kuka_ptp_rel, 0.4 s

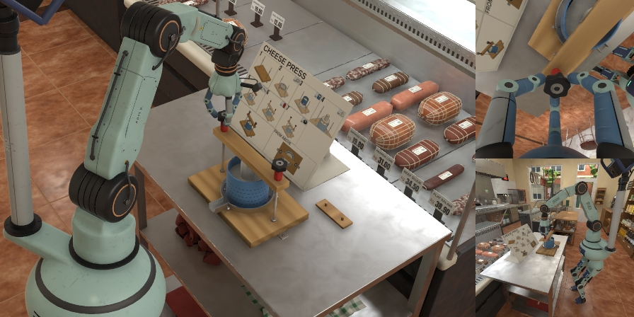R joints 3 18 99 0 55 -167, 479 -26 235, 0 0 -100, -96 28 0, 38, tips 0 -25 147, 26 17 147, -22 13 147. Torso joints 282. Base. Camera -874 -773 1388, 68 35 -65, 49 -87 4

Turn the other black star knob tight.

PTP_REL {A1 -0.17, A2 0.04, A3 0.03, A4 -0.26, A5 -0.10, A6 31.86}
GRIP(22.5)
SET_thumb({thumb_x 0.0, thumb_y 5.3, thumb_z -2.5})
SET_index({index_x -5.1, index_y -2.5, index_z -3.3})
SET_middle({middle_x 5.4, middle_y -3.1, middle_z -3.1})
